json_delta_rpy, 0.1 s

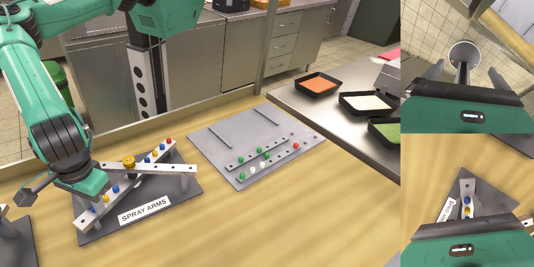R 450 -777 63, 0 0 -100, -98 -21 0, 26. L 371 26 353, 1 0 -100, 0 -100 0, 110. Base. Camera 823 -899 549, -42 64 -65, 83 56 1

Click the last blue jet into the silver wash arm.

{"right": {"position": {"x": 0.0, "y": -0.9, "z": 3.8}}}
